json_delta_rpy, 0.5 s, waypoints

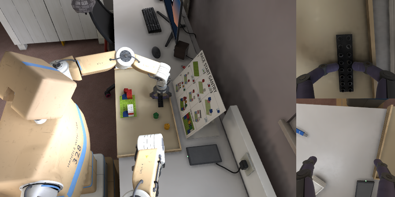R 390 -123 153, 0 0 -100, 0 100 0, 126, tips 0 -74 146, 0 74 147. L 505 387 11, 1 14 -99, 99 -10 0, 26, tips 0 21 130, 0 -21 130. Base. Camera 333 -420 1110, 7 59 -80, 99 -12 -1

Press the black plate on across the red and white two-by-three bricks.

{"right": {"position": {"x": 0.1, "y": 0.1, "z": 0.0}, "rotation": {"roll": 0.0, "pitch": -0.1, "yaw": 0.0}}, "left": {"position": {"x": -36.6, "y": -5.7, "z": 75.4}, "rotation": {"roll": -1.1, "pitch": 0.3, "yaw": 1.5}, "grip": 0.08, "thumb": {"thumb_x": 0.0, "thumb_y": -5.9, "thumb_z": -1.8}, "index": {"index_x": 0.0, "index_y": 8.3, "index_z": -2.6}}}
